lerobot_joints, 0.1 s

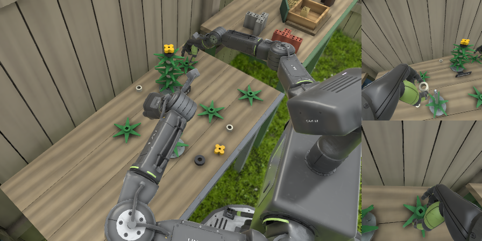R joints 64 66 -71 53 89 -37 31, 589 -586 817, 25 33 -91, 77 -64 -1, 38, tips 15 10 125, 15 84 125, 6 44 74, -10 40 66, -22 39 60. L joints 105 19 -86 107 69 -71 97, 461 -91 1035, -4 -40 -92, -100 9 0, 11, tips 15 -29 124, 15 -66 125, 6 -45 63, -10 -43 56, -22 -41 51. Torso joints 346. Base. Camera 199 407 1730, 23 -56 -80, -91 -41 2
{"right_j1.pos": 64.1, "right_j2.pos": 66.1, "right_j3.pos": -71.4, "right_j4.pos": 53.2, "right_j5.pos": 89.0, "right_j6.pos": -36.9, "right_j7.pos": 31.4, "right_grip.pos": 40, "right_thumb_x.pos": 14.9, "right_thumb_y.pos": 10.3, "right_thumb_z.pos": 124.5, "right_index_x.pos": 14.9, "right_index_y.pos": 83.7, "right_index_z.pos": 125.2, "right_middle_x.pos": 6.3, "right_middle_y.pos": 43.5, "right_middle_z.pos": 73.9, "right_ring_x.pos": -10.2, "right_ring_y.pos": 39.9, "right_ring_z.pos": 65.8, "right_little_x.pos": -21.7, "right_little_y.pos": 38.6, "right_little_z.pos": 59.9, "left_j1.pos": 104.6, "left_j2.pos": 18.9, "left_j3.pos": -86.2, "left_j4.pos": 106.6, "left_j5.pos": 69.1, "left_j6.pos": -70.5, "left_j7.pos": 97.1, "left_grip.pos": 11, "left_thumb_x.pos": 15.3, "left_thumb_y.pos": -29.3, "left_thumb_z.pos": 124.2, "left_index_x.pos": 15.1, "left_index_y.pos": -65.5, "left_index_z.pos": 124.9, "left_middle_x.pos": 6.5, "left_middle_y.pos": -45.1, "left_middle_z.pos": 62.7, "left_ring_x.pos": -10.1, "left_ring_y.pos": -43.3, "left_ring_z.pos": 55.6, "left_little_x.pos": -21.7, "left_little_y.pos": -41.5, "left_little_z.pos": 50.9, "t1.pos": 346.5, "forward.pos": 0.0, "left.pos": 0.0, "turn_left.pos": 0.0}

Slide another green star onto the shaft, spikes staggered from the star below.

{"right_j1.pos": 63.4, "right_j2.pos": 63.5, "right_j3.pos": -70.6, "right_j4.pos": 48.4, "right_j5.pos": 90.4, "right_j6.pos": -36.0, "right_j7.pos": 28.1, "right_grip.pos": 40, "right_thumb_x.pos": 15.1, "right_thumb_y.pos": 9.7, "right_thumb_z.pos": 124.5, "right_index_x.pos": 14.9, "right_index_y.pos": 84.3, "right_index_z.pos": 125.2, "right_middle_x.pos": 6.3, "right_middle_y.pos": 43.0, "right_middle_z.pos": 73.7, "right_ring_x.pos": -10.2, "right_ring_y.pos": 39.8, "right_ring_z.pos": 65.8, "right_little_x.pos": -21.4, "right_little_y.pos": 38.6, "right_little_z.pos": 59.9, "left_j1.pos": 104.6, "left_j2.pos": 18.9, "left_j3.pos": -86.2, "left_j4.pos": 106.7, "left_j5.pos": 69.1, "left_j6.pos": -70.5, "left_j7.pos": 97.1, "left_grip.pos": 0, "left_thumb_x.pos": 15.4, "left_thumb_y.pos": -38.3, "left_thumb_z.pos": 122.1, "left_index_x.pos": 16.3, "left_index_y.pos": -57.0, "left_index_z.pos": 122.7, "left_middle_x.pos": 6.5, "left_middle_y.pos": -45.1, "left_middle_z.pos": 62.6, "left_ring_x.pos": -10.4, "left_ring_y.pos": -42.8, "left_ring_z.pos": 55.8, "left_little_x.pos": -21.3, "left_little_y.pos": -41.5, "left_little_z.pos": 51.0, "t1.pos": 346.4, "forward.pos": 0.0, "left.pos": 0.0, "turn_left.pos": 0.0}
